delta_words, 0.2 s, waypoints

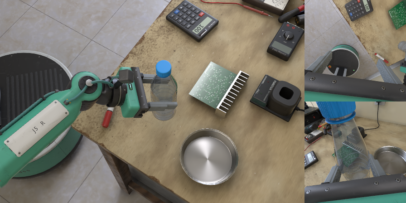R 11 765 395, 88 43 19, 22 -1 -98, 61. L -60 585 694, 0 100 0, 20 0 -98, 110. Camera 927, -3 90 44, 100 4 0

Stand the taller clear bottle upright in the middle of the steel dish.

R right 41 up 9 near 39 tipaway 0 close 2 L right 0 tipaway 0
